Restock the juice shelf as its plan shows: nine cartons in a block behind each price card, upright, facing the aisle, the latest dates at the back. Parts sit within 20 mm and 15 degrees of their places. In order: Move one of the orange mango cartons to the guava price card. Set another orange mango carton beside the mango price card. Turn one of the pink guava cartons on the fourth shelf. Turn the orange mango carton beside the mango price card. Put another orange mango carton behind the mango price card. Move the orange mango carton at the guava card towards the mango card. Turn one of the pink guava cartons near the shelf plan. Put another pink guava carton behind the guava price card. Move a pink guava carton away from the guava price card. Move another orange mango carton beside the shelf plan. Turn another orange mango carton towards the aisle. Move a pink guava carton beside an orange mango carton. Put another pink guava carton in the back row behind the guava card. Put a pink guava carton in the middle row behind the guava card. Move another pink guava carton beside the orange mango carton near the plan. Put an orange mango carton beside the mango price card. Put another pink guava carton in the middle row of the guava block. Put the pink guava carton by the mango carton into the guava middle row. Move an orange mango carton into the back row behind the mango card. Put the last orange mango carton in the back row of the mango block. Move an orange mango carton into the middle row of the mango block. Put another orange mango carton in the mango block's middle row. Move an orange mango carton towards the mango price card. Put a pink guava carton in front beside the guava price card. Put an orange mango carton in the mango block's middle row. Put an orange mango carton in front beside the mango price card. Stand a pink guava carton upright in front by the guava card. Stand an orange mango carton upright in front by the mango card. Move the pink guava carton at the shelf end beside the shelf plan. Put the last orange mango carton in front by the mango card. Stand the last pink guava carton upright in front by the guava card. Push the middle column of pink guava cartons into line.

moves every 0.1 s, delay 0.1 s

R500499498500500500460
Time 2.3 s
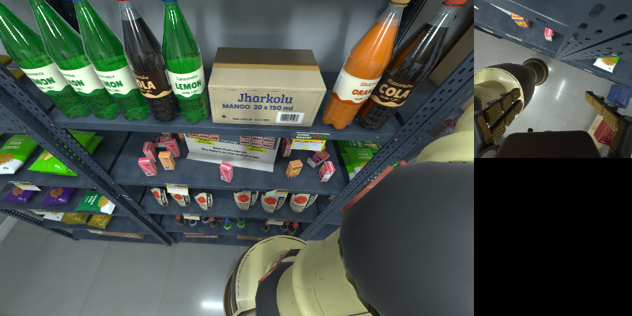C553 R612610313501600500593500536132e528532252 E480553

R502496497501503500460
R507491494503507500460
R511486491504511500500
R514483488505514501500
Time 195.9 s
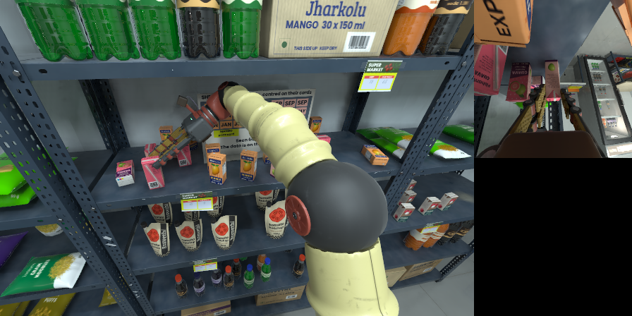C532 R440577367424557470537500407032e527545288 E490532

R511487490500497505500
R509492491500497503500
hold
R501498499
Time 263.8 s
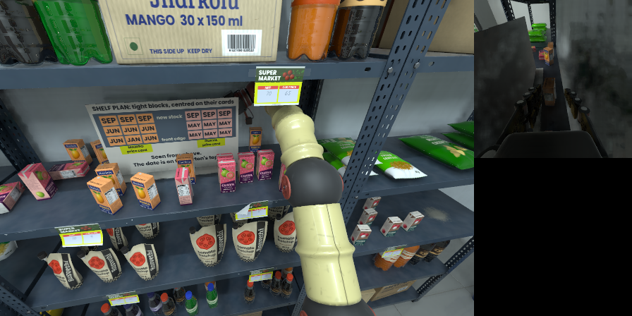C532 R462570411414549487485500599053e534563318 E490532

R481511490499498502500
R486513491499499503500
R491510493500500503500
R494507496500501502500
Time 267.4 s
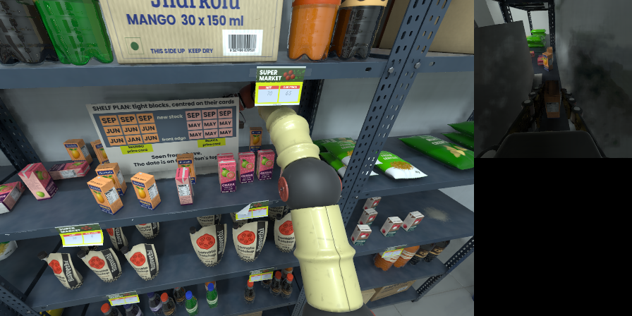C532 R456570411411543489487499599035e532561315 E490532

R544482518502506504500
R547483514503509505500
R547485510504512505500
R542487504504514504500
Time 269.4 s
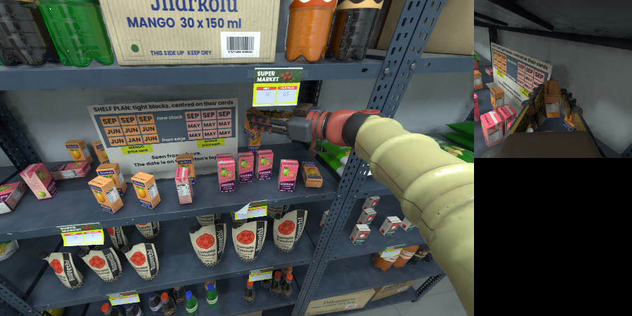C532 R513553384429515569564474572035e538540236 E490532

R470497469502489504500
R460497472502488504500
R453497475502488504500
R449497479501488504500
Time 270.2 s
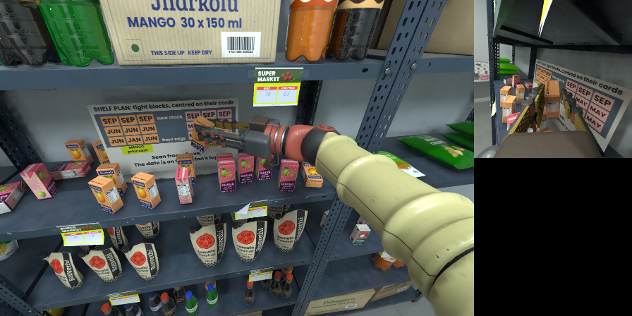C532 R475552364410506544541477588035e542541229 E490532

R448500485499489501500
R448499485499488501500
R448499486499488500500
R448499487499489499500
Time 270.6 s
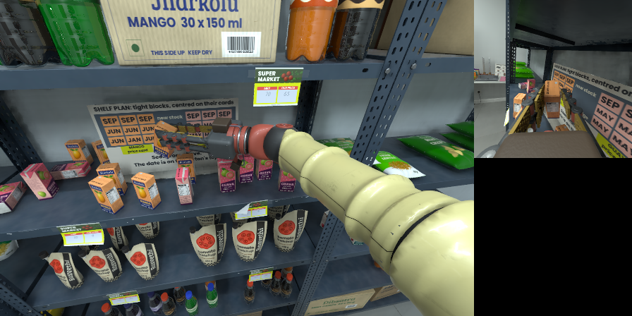C532 R452553358404506529527479594035e544541236 E490532

R447498487499489499500
R447495487499488498500
R448494487499487497500
R448495486498487495500
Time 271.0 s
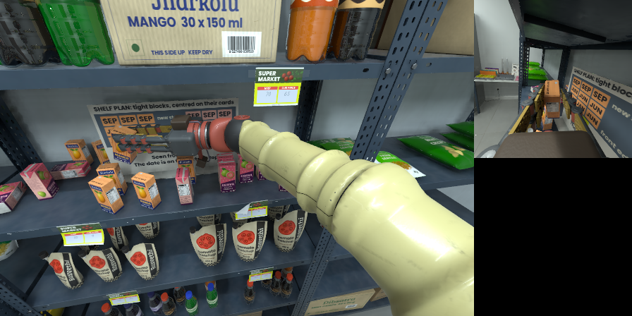C532 R429553353401510512510480597035e541540247 E490532

R448497485498487494500
R449501484498486492500
R451507484497486491500
R453516484497487490500
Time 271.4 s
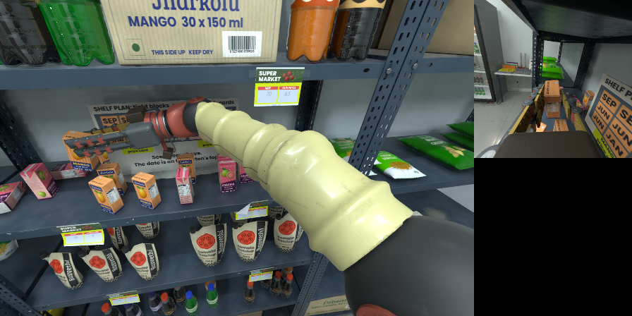C532 R406553347403522492488484598035e532540262 E490532

R456523483497487489500
R461528483497487489500
R467530484497489491500
R476526487498492493500
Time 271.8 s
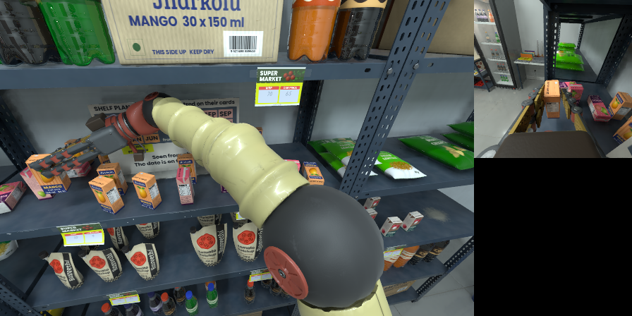C532 R388565340411537473468492594035e518544276 E490532

R485519490498494495500
R494509494
hold
hold
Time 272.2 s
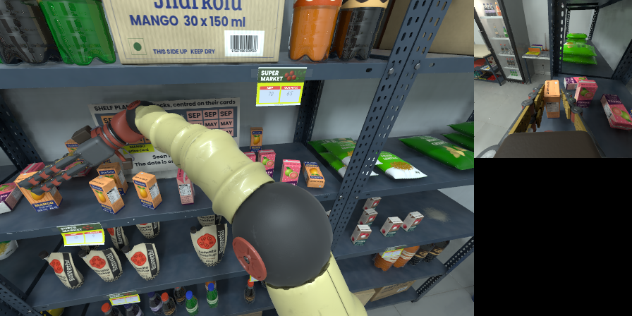C532 R382573337416541466461496592035e511548282 E490532

hold
hold
hold
hold
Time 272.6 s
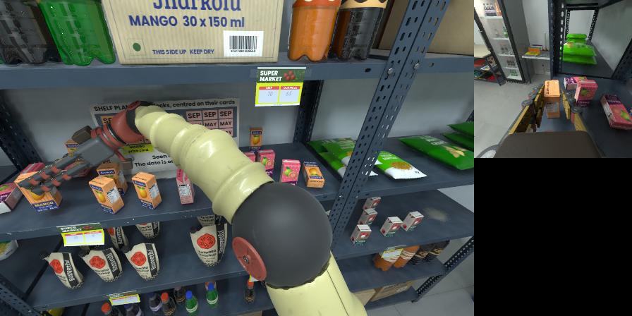C532 R381573337416542466461496592035e511548282 E490532

hold
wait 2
R499507497501500499500
R496515495501501498500
R496516496
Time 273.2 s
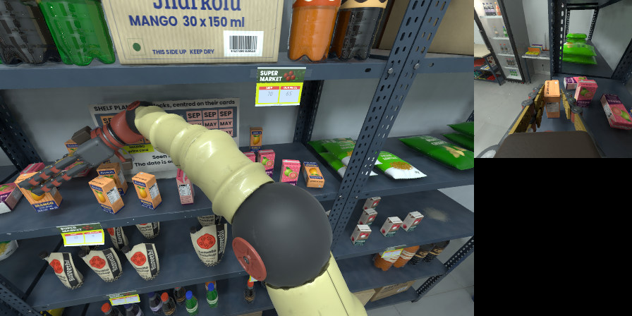C532 R381574337416542466461496592035e510548282 E490532

R500512498500501500513
R503506499
hold
hold
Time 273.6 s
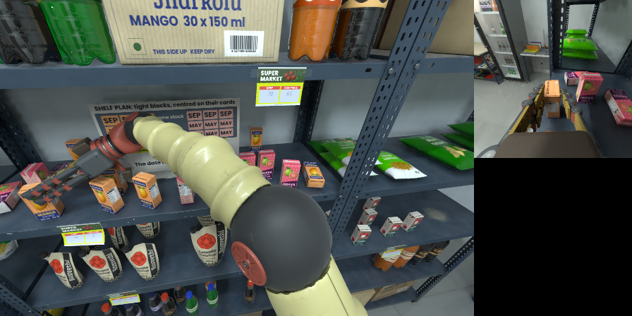C532 R380580336416543468462496593036e510548281 E490532

hold
hold
R501498499
hold
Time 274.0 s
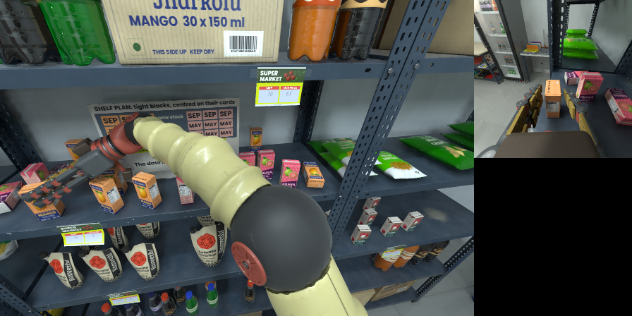C532 R380580336416543468462496593048e510548281 E490532

hold
R506495501
R510491503
R508486502
R503481498499500501515
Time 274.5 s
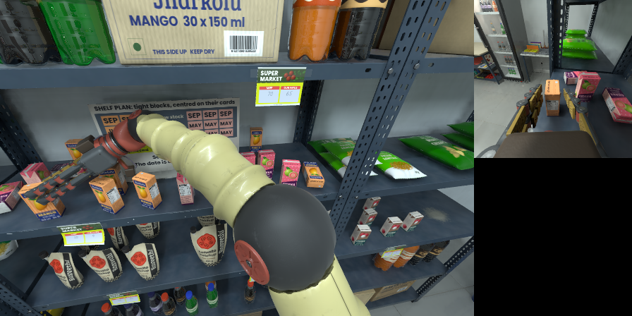C532 R382578337416543468463496593048e511548281 E490532

R497475495498500502500
R495472492498501503500
R499476489499502503500
R504482488499503502500
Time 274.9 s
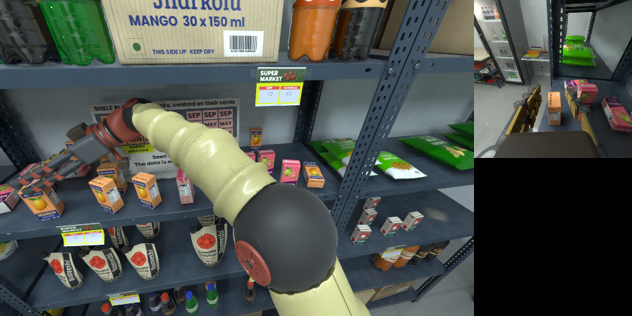C532 R380569335414540467464498593059e511547280 E490532

R511489488499505501500
R517497488500506500500
R521499491500508499500
R523498494500509499500
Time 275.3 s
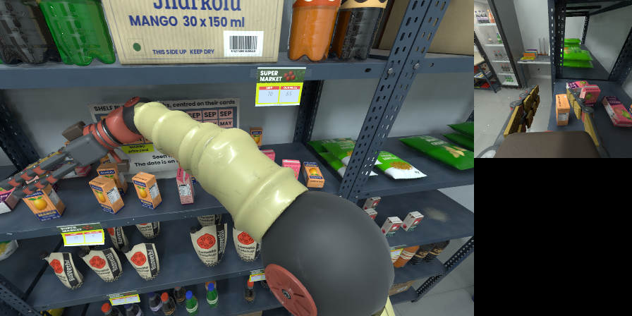C532 R385566330411539474471498596063e518543273 E490532

R527497497500511500500
R531497499500513500500
R537496500499515500500
R541498501499516500500
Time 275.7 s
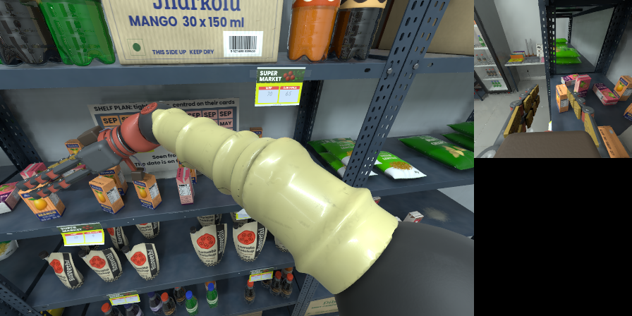C532 R397565330408538490489498599063e530540260 E490532

R538499503499514500500
R531499504499511500500
R517500503499507499500
hold
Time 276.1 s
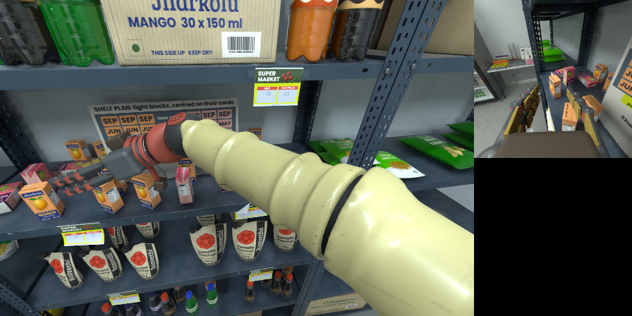C532 R411565332407537508508500600063e542539247 E490532

R501499499
hold
hold
hold
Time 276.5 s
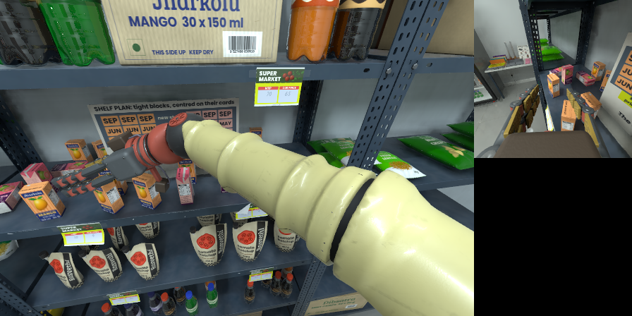C532 R412565331408538508509500600063e543538245 E490532

hold
R501497499
hold
hold
hold
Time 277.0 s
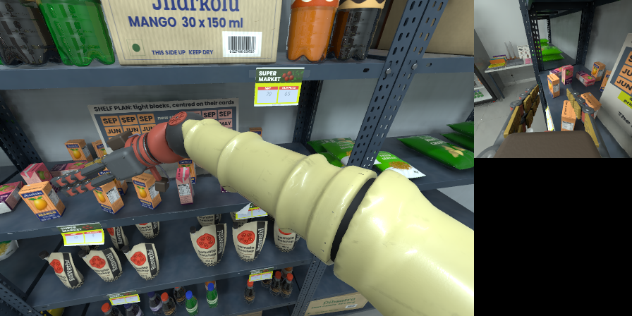C532 R412565331408538508509500600063e543538245 E490532

B500502500
B498507500
B496515500
B495523500
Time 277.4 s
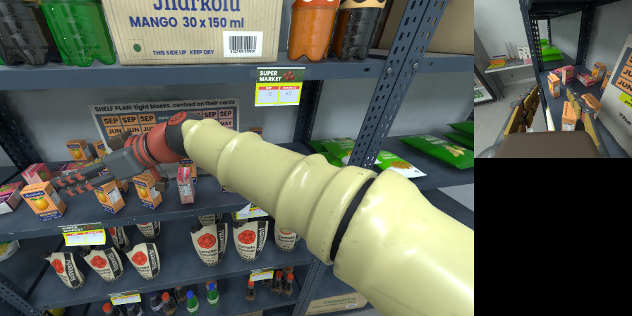C532 R411565331408538508509501600063e543539245 E490532

B493531500
B492537499
B490542499
B489547500
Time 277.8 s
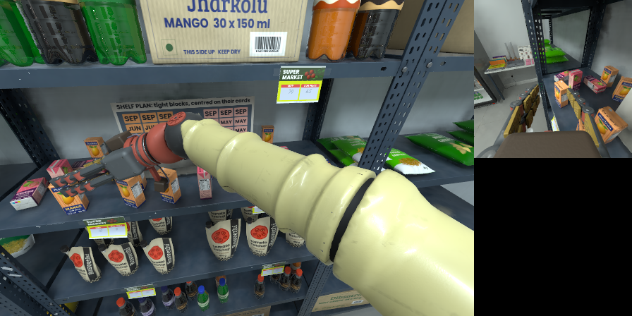C532 R411565331408538508509500600063e545538246 E490532

B489551500
B488553499
B488553499
B488553500
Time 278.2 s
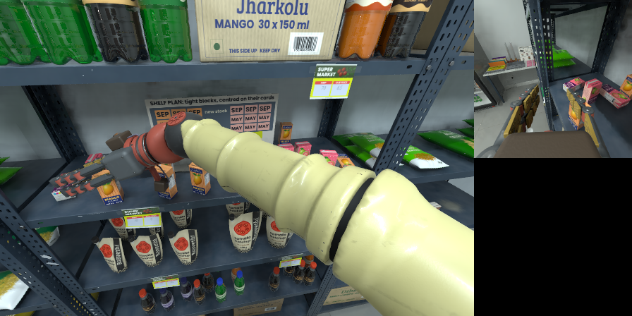C532 R411565331408538508509500600063e546538247 E490532

B488551500
B489548500
B490543500
B491538499
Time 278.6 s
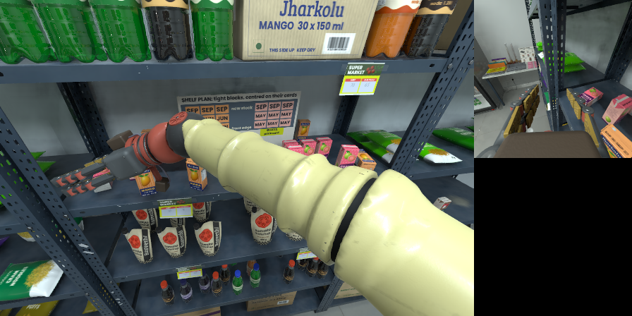C532 R412565332408538508509500600063e546538246 E490532

B493532499
B495524500
B496516500
B498509500
